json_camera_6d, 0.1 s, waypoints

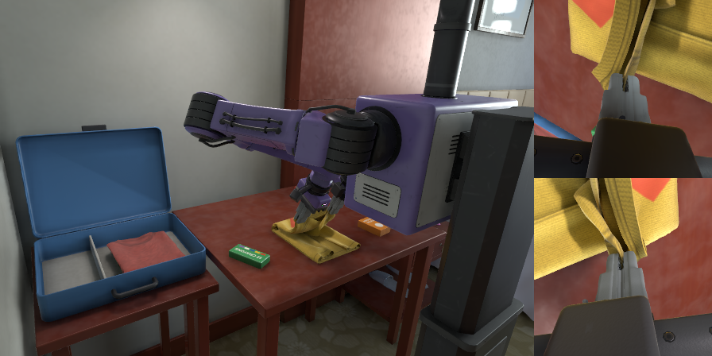R 212 99 1094, -28 73 63, -49 -67 56, 3. L 100 118 1017, -28 73 62, 49 67 -56, 3. Base. Camera 587, 4 -95 -32
{"right": {"position": [0.212, 0.099, 1.094], "rotation": [-0.824, 0.153, -0.546, -0.493, -0.669, 0.557], "gripper": 0.003}, "left": {"position": [0.100, 0.118, 1.017], "rotation": [0.825, -0.150, 0.544, 0.491, 0.668, -0.560], "gripper": 0.003}, "base": [0.000, 0.000, 0.000]}

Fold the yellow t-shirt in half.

{"right": {"position": [0.228, 0.136, 1.078], "rotation": [-0.823, 0.152, -0.547, -0.492, -0.670, 0.556], "gripper": 0.000}, "left": {"position": [0.116, 0.155, 1.001], "rotation": [0.825, -0.149, 0.544, 0.489, 0.670, -0.558], "gripper": 0.000}, "base": [0.001, 0.000, 0.001]}
